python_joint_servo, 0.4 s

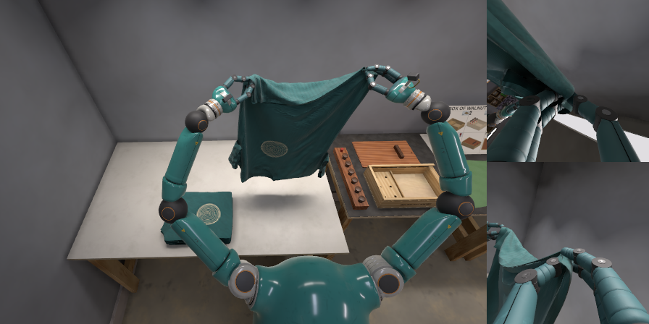R joints 157 80 -85 68 -37 33 -132, 590 -206 767, 70 69 20, 61 -72 34, 0, tips 0 -7 145, 12 -2 145, -12 5 147. L joints 139 80 -62 73 -53 37 33, 598 201 734, 69 -70 18, 42 59 69, 0, tips 0 5 146, 12 -5 147, -12 -6 148. Torso joints 405. Base. Camera -168 229 1201, 65 -1 -76, -2 -100 -1
right.servo_j([2.735, 1.402, -1.491, 1.187, -0.641, 0.581, -2.298])
right.gripper.move(0.000)
right.move_thumb(0.000, -0.007, 0.145)
right.move_index(0.012, -0.002, 0.145)
right.move_middle(-0.012, 0.005, 0.147)
left.servo_j([2.432, 1.404, -1.086, 1.271, -0.932, 0.640, 0.568])
left.gripper.move(0.000)
left.move_thumb(0.000, 0.005, 0.146)
left.move_index(0.012, -0.005, 0.147)
left.move_middle(-0.012, -0.006, 0.148)
torso.move(0.405)
base.move(0.000, 0.000, 0.000)

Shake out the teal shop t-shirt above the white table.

right.servo_j([2.717, 1.373, -1.424, 1.111, -0.677, 0.645, -2.291])
right.move_thumb(0.000, 0.024, 0.124)
right.move_index(0.012, -0.022, 0.132)
right.move_middle(-0.012, -0.023, 0.131)
left.servo_j([2.360, 1.461, -1.070, 1.360, -0.904, 0.589, 0.550])
left.move_thumb(0.000, -0.029, 0.122)
left.move_index(0.012, 0.020, 0.132)
left.move_middle(-0.012, 0.023, 0.131)
